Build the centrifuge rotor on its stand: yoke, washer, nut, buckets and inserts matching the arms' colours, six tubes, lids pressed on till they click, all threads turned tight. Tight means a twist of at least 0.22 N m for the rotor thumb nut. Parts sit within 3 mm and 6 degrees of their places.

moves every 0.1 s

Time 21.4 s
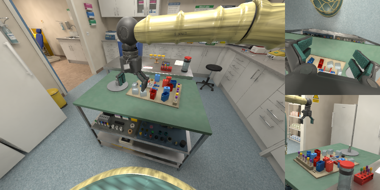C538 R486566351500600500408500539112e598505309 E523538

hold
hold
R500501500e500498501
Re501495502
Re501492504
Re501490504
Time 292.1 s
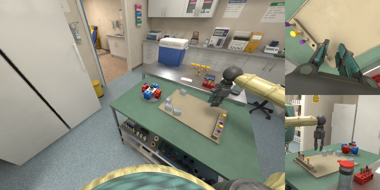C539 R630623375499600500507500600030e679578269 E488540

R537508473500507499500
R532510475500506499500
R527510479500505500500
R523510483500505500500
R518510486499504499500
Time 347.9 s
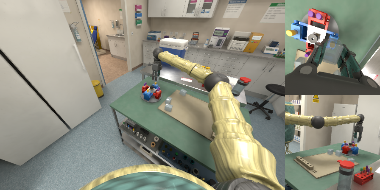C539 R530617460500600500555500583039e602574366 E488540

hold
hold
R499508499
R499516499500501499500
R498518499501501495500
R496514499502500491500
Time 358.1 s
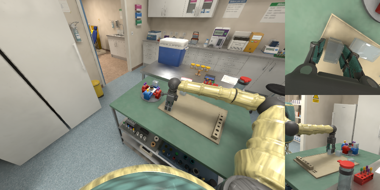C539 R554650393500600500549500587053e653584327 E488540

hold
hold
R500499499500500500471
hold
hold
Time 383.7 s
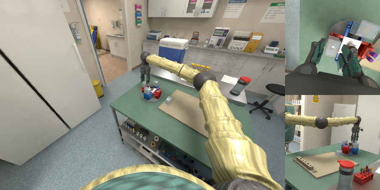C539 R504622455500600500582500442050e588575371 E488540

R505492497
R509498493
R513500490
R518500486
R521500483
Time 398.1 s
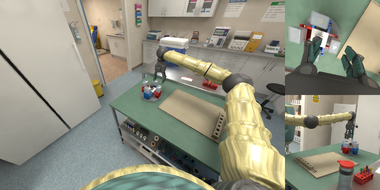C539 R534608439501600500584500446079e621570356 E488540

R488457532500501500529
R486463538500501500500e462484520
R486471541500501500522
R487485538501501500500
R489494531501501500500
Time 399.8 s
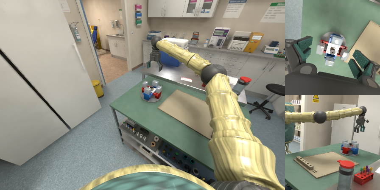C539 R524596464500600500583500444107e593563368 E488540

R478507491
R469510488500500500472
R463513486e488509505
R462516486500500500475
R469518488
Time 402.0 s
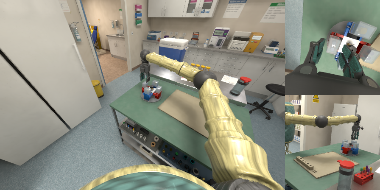C539 R503619455500600500583500444054e588573371 E488540

R502513498
R501521499e502514500
R500524499
R499522500
R499514499
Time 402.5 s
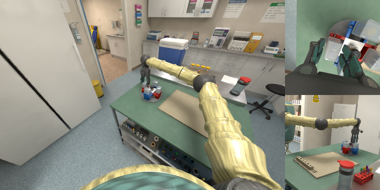C539 R504630455500600500583500444054e589579371 E488540

R499506499
hold
hold
R500499500500500500474
hold
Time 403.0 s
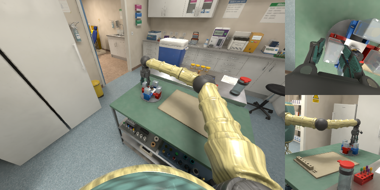C539 R504631455500600500583500444049e589580371 E488540

hold
hold
hold
hold
R499497499
R499494499
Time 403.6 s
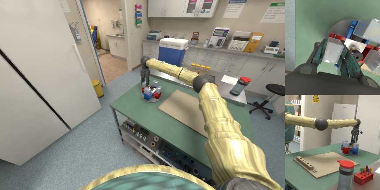C539 R504631455500600500583500444039e589580371 E488540

hold
hold
R500498500
hold
hold
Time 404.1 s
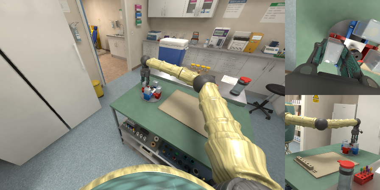C539 R504630455500600500583500444039e589579371 E488540

hold
R499500500500501499500
R499502500500502499500
R499502500500502499500
R499502500
hold
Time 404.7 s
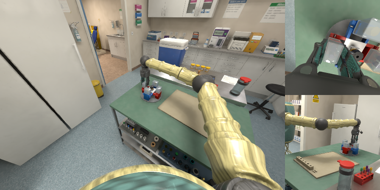C539 R503631455501600500582499443039e588579371 E488540

R500501500500501500510
R500500500500501500503
R500500500500501500509
hold
R499499499
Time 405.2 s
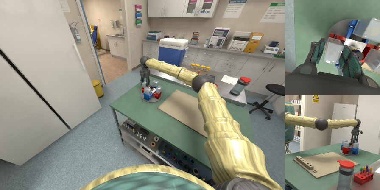C539 R503631455501600499581499442051e588579371 E488540

R499495499
R500489500
R500481500
R500477500
R500479500
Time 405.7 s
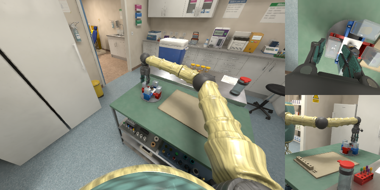C539 R503624455501600499581499442051e588576371 E488540

R502481501500500500511
R509473504500499500500
R518464507500499500524e504485498
R527459510e509485495
R533460513500499500528
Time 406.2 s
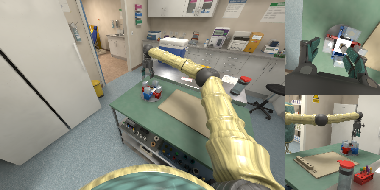C539 R511607458501600499582499442081e590568370 E488540

R534464514
R532472512500499500521
R524482509501499500500
R514491506
R506500503
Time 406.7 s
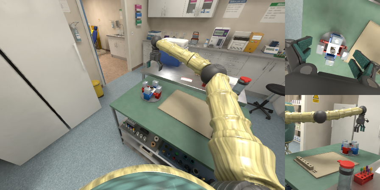C539 R525595464500600500583500444112e593562368 E488540

R501502501500500500500
R499502500
hold
hold
R494502497500500500497
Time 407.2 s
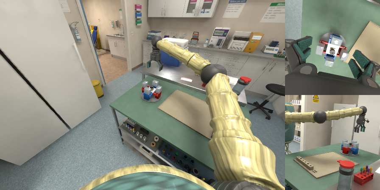C539 R526596464500600500583500444112e593562368 E488540

R488504495500500500478
R478506491
R469509488500500500470
R463513485e489510505
R463516485500500500475
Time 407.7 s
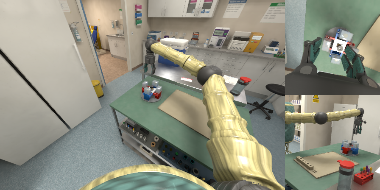C539 R511602458500600500583500444068e590565370 E488540

R469519488
R478520491
R488520495
R496519498
R499519499
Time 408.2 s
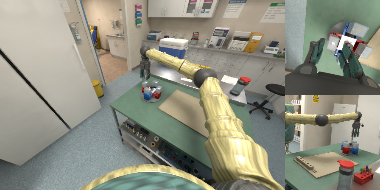C539 R503612455500600500583500444054e587570371 E488540

R499517499
R499514499
R500511500
R500507500
R500503500
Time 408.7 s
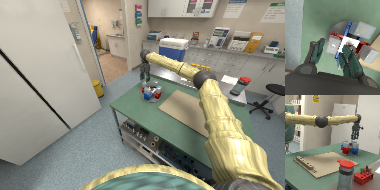C539 R503619455500600500583500444054e588573371 E488540

R500501500
R499501499
R499501499
hold
hold
hold
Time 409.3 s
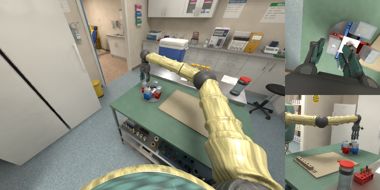C539 R503619455500600500583500444054e588574371 E488540

R501505499
R501513499
R501521499
R500525500e502515500
R500521500
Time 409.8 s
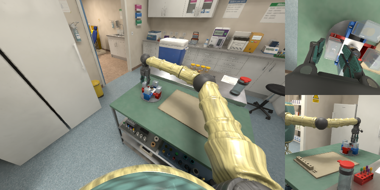C539 R504628455500600500583500444054e589577371 E488540

R500514499
R499505499
R499501499
hold
R500500500500500500474
hold
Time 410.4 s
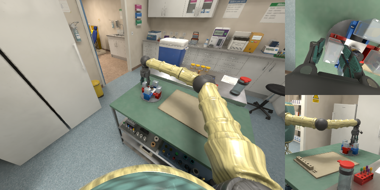C539 R504631455500600500583500444054e589580371 E488540

hold
hold
hold
hold
hold
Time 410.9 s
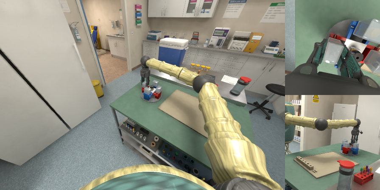C539 R504631455500600500583500444039e589580371 E488540

hold
R499497500
R499494500
hold
R499496499
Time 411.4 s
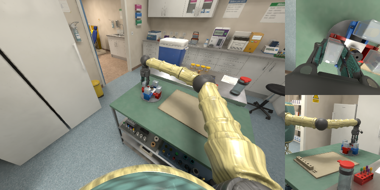C539 R503630455500600500583500444039e589579371 E488540

hold
hold
hold
R500500499500498499500
R499502499500497499500
R499502500
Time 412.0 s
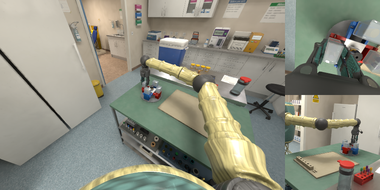C539 R503630455501600500584499446039e588579371 E488540

R499502500
R500501500500499500500
R499500499500499500510
R499500499500499500503
R500500499500499500510
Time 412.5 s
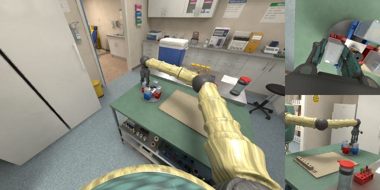C539 R503631455501600500584499446042e588579371 E488540

hold
R500499500
hold
hold
hold
hold
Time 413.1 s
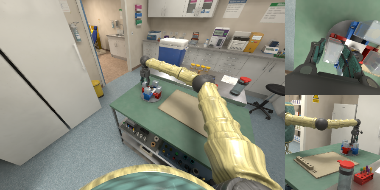C539 R503631455501600500585499447051e588579371 E488540

R500495500
R499489500
R499482499
R500478499
R501478500
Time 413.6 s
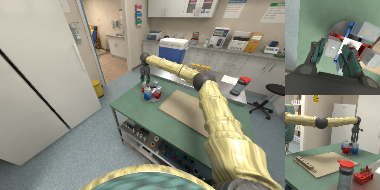C539 R504623455501600500585499447051e588576371 E488540

R503480502500500500511
R509474504500501500500
R517465507500501500525e504486498
R526459510e508485496
R533460513500501500528
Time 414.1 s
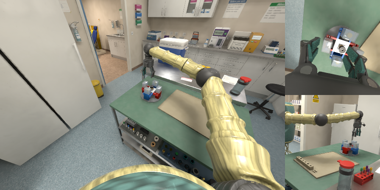C539 R513606459500600500584499446083e590569370 E488540

R535464514
R532471512500501500521
R523482509500501500500
R514492506
R506500503
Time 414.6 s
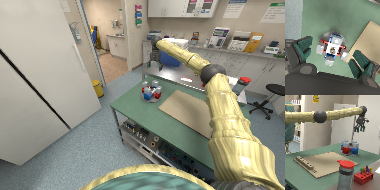C539 R525596464500600500583500444112e593563368 E488540

R501502501
hold
R499501499
hold
hold
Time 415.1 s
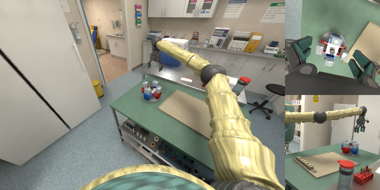C539 R526597464500600500583500444112e593563368 E488540

hold
hold
hold
hold
hold
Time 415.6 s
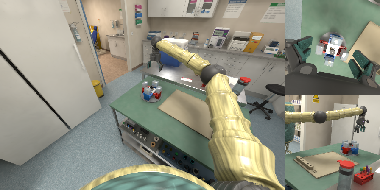C539 R526597464500600500583500444112e593563368 E488540

hold
hold
hold
hold
hold
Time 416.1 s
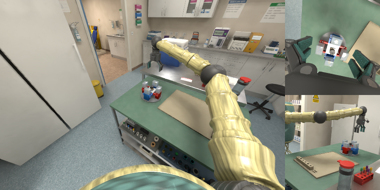C539 R526597464500600500583500444112e593563368 E488540

done
